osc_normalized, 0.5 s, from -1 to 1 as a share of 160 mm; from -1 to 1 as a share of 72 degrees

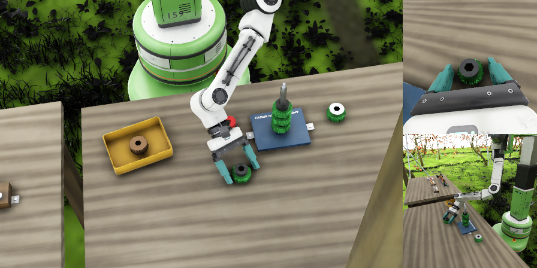R 909 57 22, 77 29 -57, 36 -93 0, 80. Base. Camera 1765 -123 1522, -56 5 -83, 18 98 -6

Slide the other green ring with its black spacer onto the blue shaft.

[0.000, 0.000, 0.000, 0.000, 0.000, 0.000, -0.04, 0.000, 0.000, 0.000]
